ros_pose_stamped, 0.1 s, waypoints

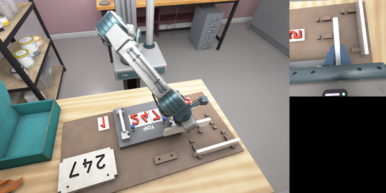R 657 178 129, -4 56 -83, 100 7 0, 12. Base. Camera 953 -95 702, -64 13 -76, 20 98 0
pose: {position: {x: 0.6570, y: 0.1781, z: 0.1292}, orientation: {x: -0.650, y: -0.701, z: -0.201, w: 0.213}}
gripper: {position: 0.0115}
base: {forward: 0.0000, left: 0.0000, turn_left: 0.000}

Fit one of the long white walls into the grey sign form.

pose: {position: {x: 0.6243, y: 0.0651, z: 0.1426}, orientation: {x: -0.648, y: -0.699, z: -0.207, w: 0.217}}
gripper: {position: 0.0003}
base: {forward: 0.0000, left: 0.0000, turn_left: 0.001}
